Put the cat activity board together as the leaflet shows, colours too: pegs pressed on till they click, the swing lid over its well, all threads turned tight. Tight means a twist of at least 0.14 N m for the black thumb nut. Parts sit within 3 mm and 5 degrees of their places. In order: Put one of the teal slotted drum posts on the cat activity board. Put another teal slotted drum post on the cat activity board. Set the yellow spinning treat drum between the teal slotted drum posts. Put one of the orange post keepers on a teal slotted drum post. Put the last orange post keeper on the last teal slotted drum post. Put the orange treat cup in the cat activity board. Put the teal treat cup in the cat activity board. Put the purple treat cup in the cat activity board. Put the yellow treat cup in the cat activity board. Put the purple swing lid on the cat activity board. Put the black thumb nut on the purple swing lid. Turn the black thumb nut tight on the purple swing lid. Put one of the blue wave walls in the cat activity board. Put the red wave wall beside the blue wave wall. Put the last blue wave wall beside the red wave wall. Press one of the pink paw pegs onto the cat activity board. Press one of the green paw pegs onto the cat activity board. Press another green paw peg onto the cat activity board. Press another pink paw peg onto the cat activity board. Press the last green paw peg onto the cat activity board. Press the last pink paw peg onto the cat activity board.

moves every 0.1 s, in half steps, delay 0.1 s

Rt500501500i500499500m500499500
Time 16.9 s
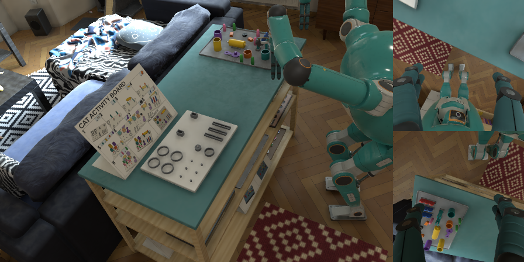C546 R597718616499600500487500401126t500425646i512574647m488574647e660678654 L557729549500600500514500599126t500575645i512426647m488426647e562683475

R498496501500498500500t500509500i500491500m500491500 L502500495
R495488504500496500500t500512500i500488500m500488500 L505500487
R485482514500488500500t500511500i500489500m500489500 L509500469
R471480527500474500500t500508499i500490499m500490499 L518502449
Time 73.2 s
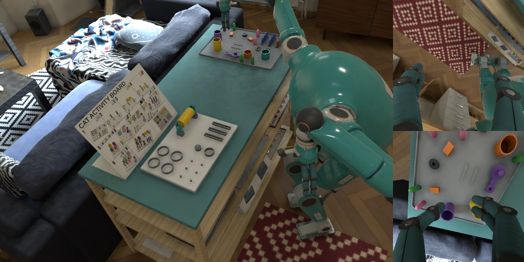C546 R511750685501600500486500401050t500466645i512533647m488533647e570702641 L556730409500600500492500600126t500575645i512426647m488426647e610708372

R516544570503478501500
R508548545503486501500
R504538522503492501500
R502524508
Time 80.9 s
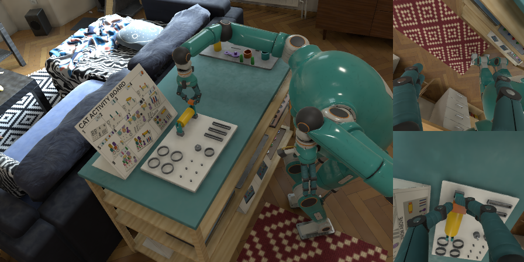C546 R461753534500600499597500476013t500482644i512502645m488521647e505708593 L556730409500600500492500600126t500575645i512426647m488426647e610707372

R499510498502500499500
R499510498
R499510498
R500510500
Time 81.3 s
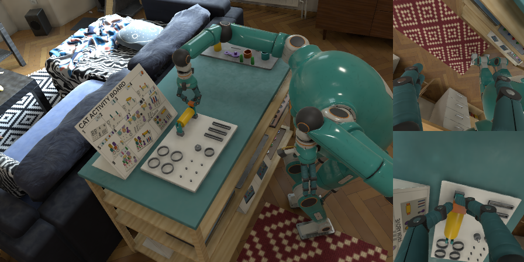C546 R461755533501600500597499476013t500482644i512502645m488521647e505708592 L556730409500600500492500600126t500575645i512426647m488426647e610707372

R500512500
R500512500
R500512500
R500508500
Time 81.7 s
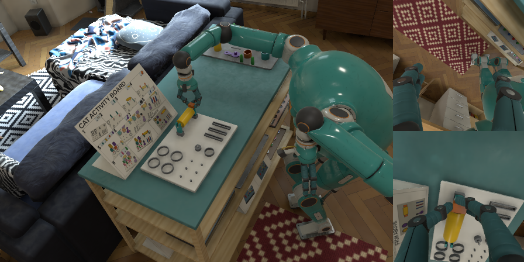C546 R461758533501600500597499476013t500482644i512502645m488521647e505710593 L556730409500600500492500600126t500575645i512426647m488426647e610707372

hold
hold
Rt500508498m500488496
Rt500503499m500496499
Rt500499500i500501500m500501500
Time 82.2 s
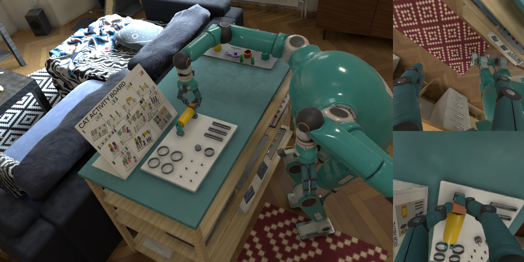C546 R461758533501600500597499476013t500481644i512502645m488521647e505710593 L556730409500600500492500600126t500575645i512426647m488426647e610707372

Rt500498500i500503500m500502500
Rt500497500i500504500m500503500
Rt500496500i500505501m500504500
R500492500t500492500i500518501m500508500
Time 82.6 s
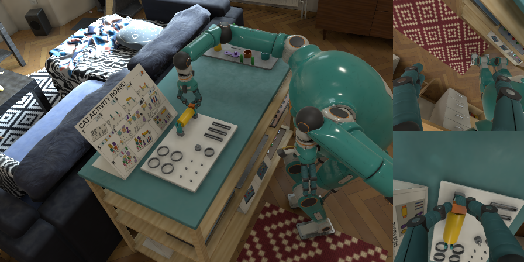C546 R461758533501600500597499476018t500479645i512504645m488524647e505710593 L556730409500600500492500600126t500575645i512426647m488426647e610707372

R501482502t500494500i500520501m500504500
R503470505500504500500t500497501i500517501m500500499
R507464514500510500500m500497500
R515468535500522500500i500504500e517480530
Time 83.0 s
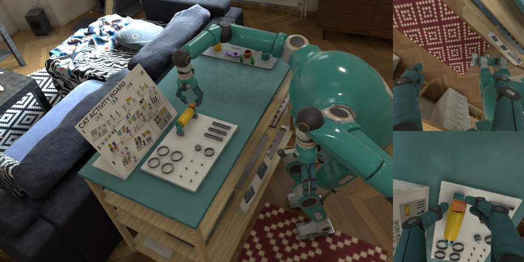C546 R461755534501600500597499475036t500472645i512521646m488528647e505709593 L556730409500600500492500600126t500575645i512426647m488426647e610707372

R526478558500536500500i500502500m500499500e528482553
R537490582500550500500e545486578
R545496598500560500500
R550500607500566500500
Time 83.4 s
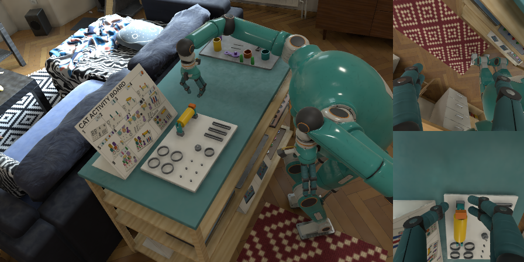C546 R466750545500600500587500451036t500473646i512525647m488526647e511705604 L556730409500600500492500600126t500575645i512426647m488426647e610707372

R553500610500568500500
R555500609500568500500
R555500609499568498500
R555500609499570498500
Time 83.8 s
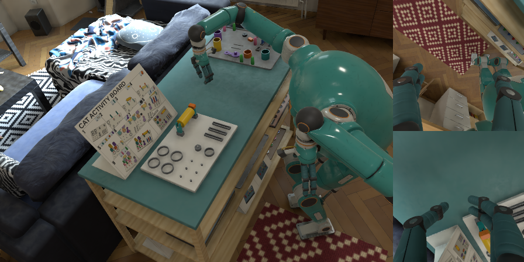C546 R478749569499600499553500415036t500473646i512525647m488526646e528704624 L556730409500600500492500600126t500575645i512426647m488426647e610707372

R555500609502570499500
R557500608502570499500
R557500608500568500500
R557500608500568500500
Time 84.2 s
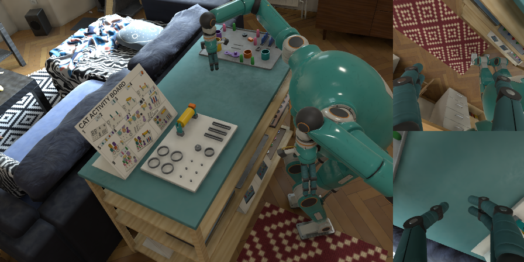C546 R490750593499600499503499400036t500473646i512525647m488526646e550703637 L556730409500600500492500600126t500575645i512426647m488426647e610707372

R559500607499570498500e604496521
R559500607499570498500e597498513
R559500607502568499500e592500506
R560500606502568499500e587498500
